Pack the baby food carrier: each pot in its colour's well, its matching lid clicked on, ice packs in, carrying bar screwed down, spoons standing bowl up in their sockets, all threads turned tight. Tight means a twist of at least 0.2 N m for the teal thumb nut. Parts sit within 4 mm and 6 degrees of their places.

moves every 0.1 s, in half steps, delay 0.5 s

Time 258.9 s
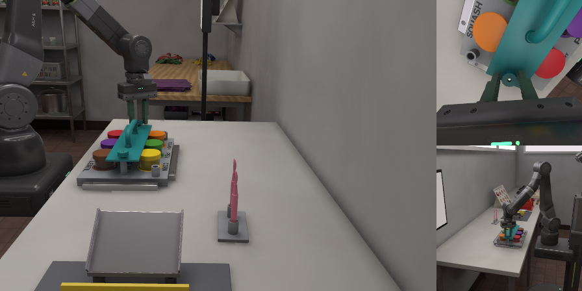C518 R438578531500600500432500426033e383450505

R500498498500394500500
R500498500500394500500
R500500500500392500500
R500500500500392500500
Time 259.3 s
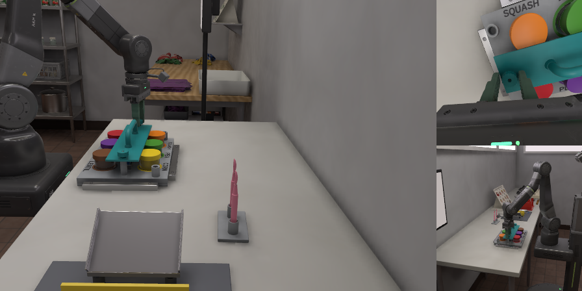C518 R438579531500600500507500400033e383450505

R498498498500392500500
R498498498500392500500
R500500498500392500500
R500500500500394500500
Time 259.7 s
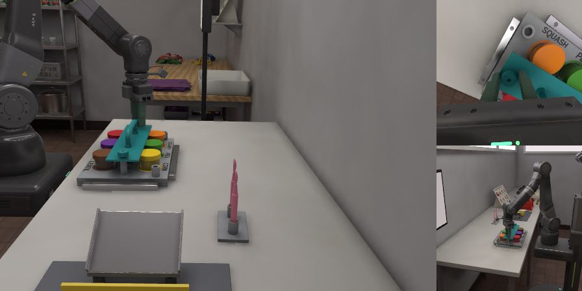C518 R438578531500600500577500437033e383450505

R498500500500394500500
R498498498500392500500
R500498498500392500500
R500500500500392500500
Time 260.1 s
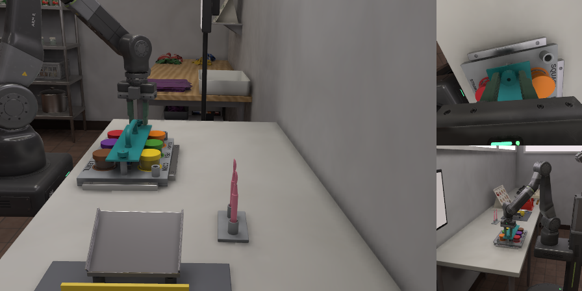C518 R438578531500600500599500514033e383450505

R498500500500392500500
R498500498500392500500
R500498498500394500500
R500500498500418500500
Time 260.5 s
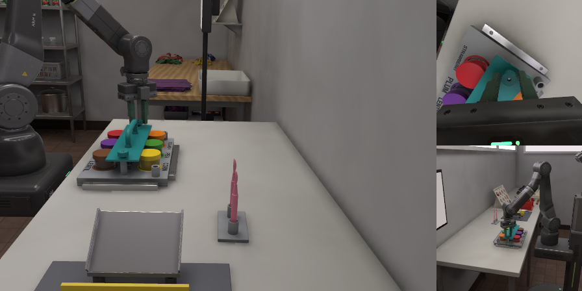C518 R438578531500600500558500581033e383450505

R500500500502460500500
hold
hold
R498498498500500498490
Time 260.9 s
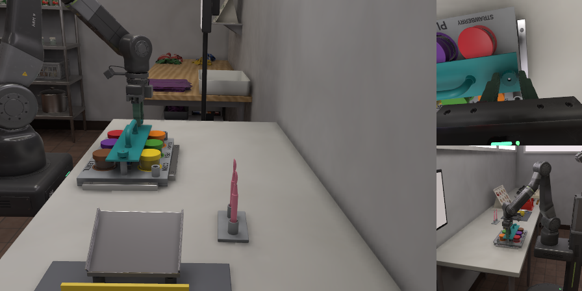C518 R438578531500600500480500598033e384450506

hold
hold
hold
hold
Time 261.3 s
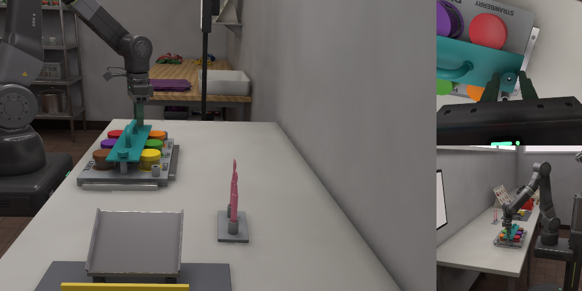C518 R438578531500600500463500593033e384450506

hold
R500500498500526500500
R500500498500568500500
R500500498500598500500
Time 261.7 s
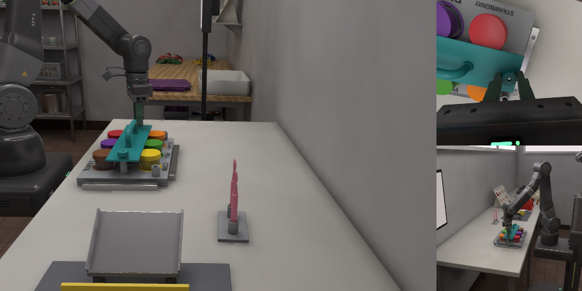C518 R438578531500600500463500593026e383450505

R500500498500606500500
R500500498500608500500
R500500500500608500500
R500500500500608500500
R500500500500608500500
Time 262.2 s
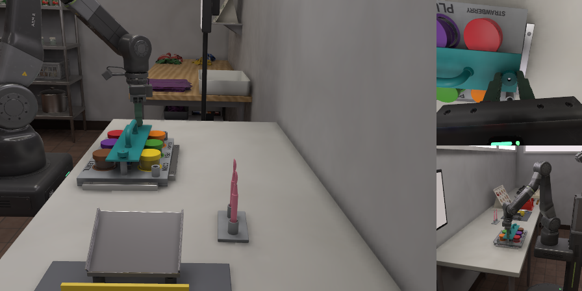C518 R438578531500600500496500600026e383450505

R500500500500608500500
R500500500500608500500
R500500500500608500500
R500500500500608500500
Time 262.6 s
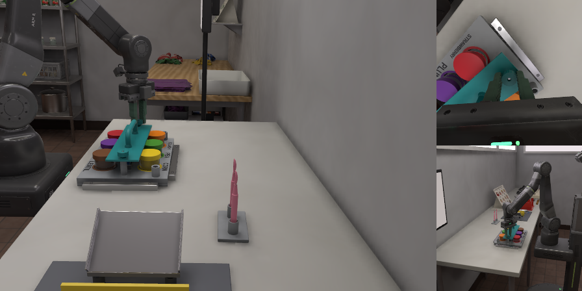C518 R438578531500600500570500571026e383450505

R502500500500608500500
R502500500500608500500
R502500500500608498500
R502500500500608498500
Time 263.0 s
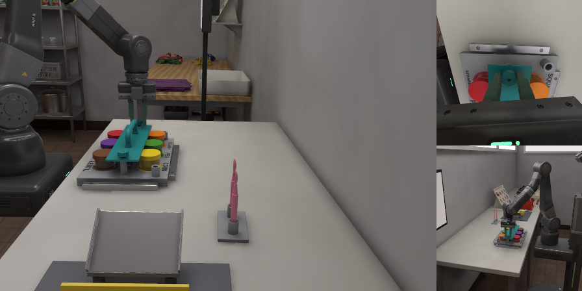C518 R438578531500600500600500497026e383450505

R502500498500606498500
R502500498500606498500
R502500498500608498500
R502500498500608500500
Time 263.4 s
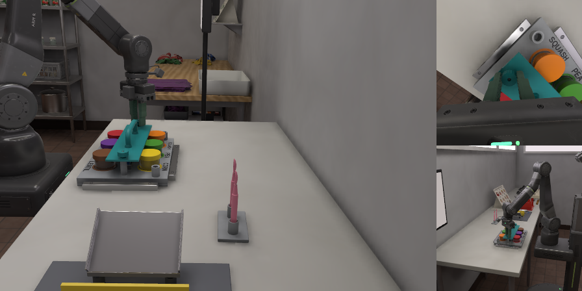C518 R438578531500600499566500425026e383450506

R502500498500608500500
R502500498500608498500
R502500498500608498500
R502500498500608500500
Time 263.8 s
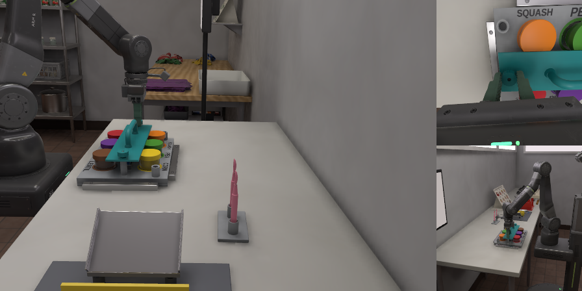C518 R438578531500600500491500400026e383450506

R502500498500608500500
R500500498500608498500
R500500498500608498500
R500500498500608500500
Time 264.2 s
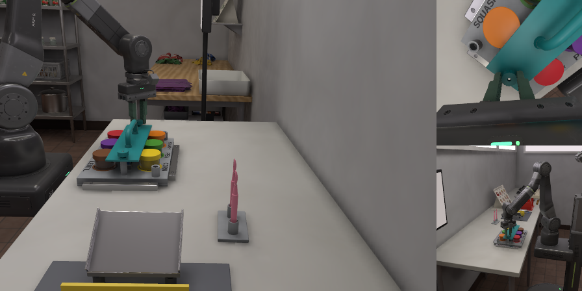C518 R438578531500600500421500439026e383450506

R500500498500584500500
R500500498498540500500
hold
hold
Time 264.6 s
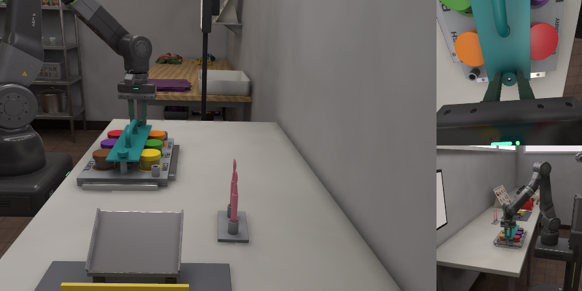C518 R438579531500600500401500517026e383450505

R500500498500500500510
R500500498500500498507
hold
hold
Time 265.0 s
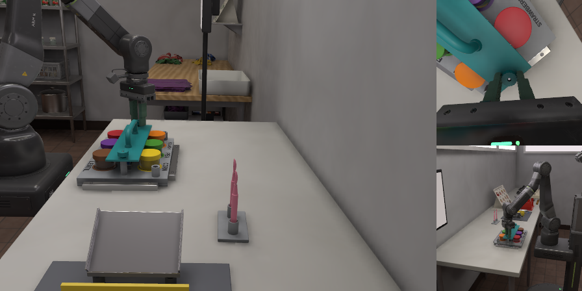C518 R438579531500600500421500561026e384450506

hold
hold
R500500500500492500500
R500500498500454500500
R500498498500414500500
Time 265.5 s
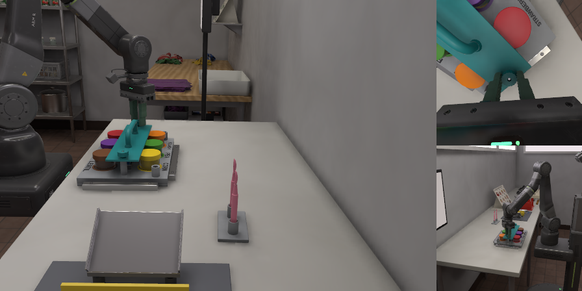C518 R438579531500600500421500561036e383450505

R498498498500396500500
R498500500500392500500
R498500500500392500500
R500500500500392500500
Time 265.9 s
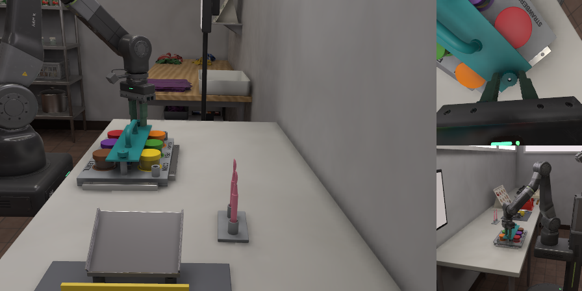C518 R438579531500600500416500555033e384450506

R500498498500392500500
R500498498500392500500
R498500500500392500500
R498500500500392500500
